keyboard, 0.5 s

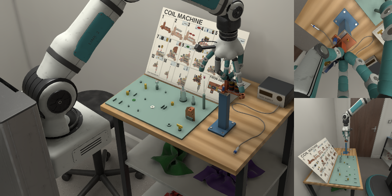R 214 925 1371, 0 100 0, 76 0 65, 6, tips 0 -11 145, 89 -29 145, 8 5 145, -7 11 146, -94 -31 144. Base. Camera 1162, -4 59 81, 100 6 0

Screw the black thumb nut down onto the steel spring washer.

> z3 thumb -2 -27 20 middle 25 12 17 ring -8 27 18 little 4 1 3
